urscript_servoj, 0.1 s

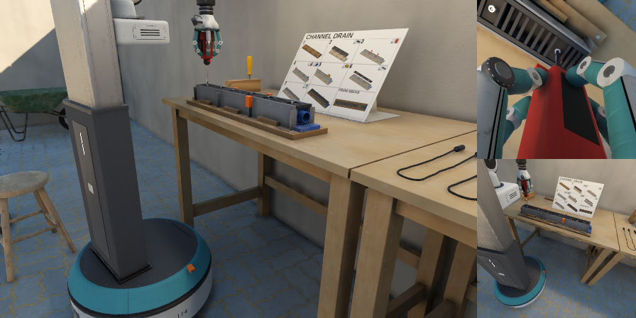R joints 5 7 139 0 35 -64, 390 -32 1073, -2 0 -100, 51 86 0, 39, tips 0 -26 146, 27 -9 146, 17 22 146, -17 23 146, -27 -9 146. Torso joints 823. Base. Camera -493 -1157 1100, 65 68 -34, 72 -69 -1
servoj([0.0847, 0.1158, 2.4322, -0.0014, 0.6122, -1.1139])
rq_move(192)
set_thumb([0.000, -0.026, 0.146])
set_index([0.027, -0.009, 0.146])
set_middle([0.017, 0.022, 0.146])
set_ring([-0.017, 0.023, 0.146])
set_little([-0.027, -0.009, 0.146])
set_torso([0.823])
set_base([0.000, 0.000, 0.0000])

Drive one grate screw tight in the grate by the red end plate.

servoj([0.0816, 0.1292, 2.4348, -0.0049, 0.5998, -1.1026])
rq_move(216)
set_thumb([0.001, -0.005, 0.135])
set_index([-0.004, 0.003, 0.125])
set_middle([-0.001, -0.006, 0.127])
set_ring([0.003, 0.008, 0.134])
set_little([0.000, -0.010, 0.133])
set_base([0.000, 0.000, 0.0001])
